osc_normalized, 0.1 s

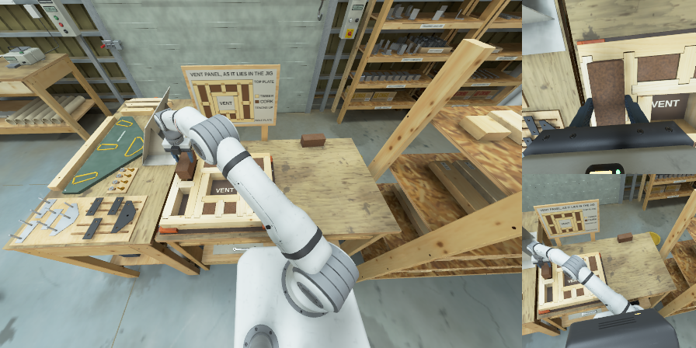R 586 496 159, 0 5 -100, 0 -100 -5, 56. Base. Head -2 52. Camera -1 147 779, 62 -2 -79, -4 -100 0

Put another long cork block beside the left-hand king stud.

[-0.003, -0.003, -0.027, 0.007, -0.007, 0.000, 0.19, 0.000, 0.000, 0.000, 0.000, 0.000]
